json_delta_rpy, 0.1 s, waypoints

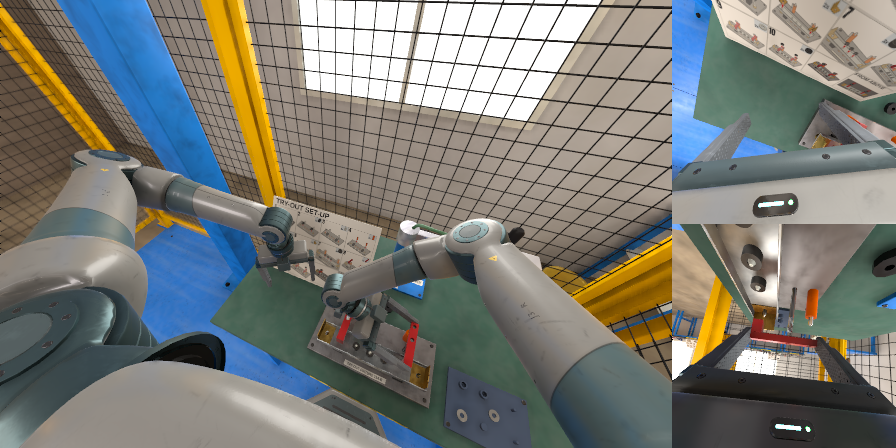R 376 -83 982, -1 -85 -52, 100 -1 0, 118. L 406 308 1012, 0 0 -100, 52 -85 0, 128. Base. Camera 130 34 1668, 63 26 -73, 39 -92 0

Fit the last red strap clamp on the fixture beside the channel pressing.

{"right": {"position": {"x": -0.8, "y": 1.0, "z": -1.5}, "grip": 0.84}, "left": {"position": {"x": 0.3, "y": -0.2, "z": 0.5}, "rotation": {"roll": -0.3, "pitch": 0.0, "yaw": 0.0}}, "base": {"forward": -0.4, "left": 0.1, "turn_left": 0.0}}
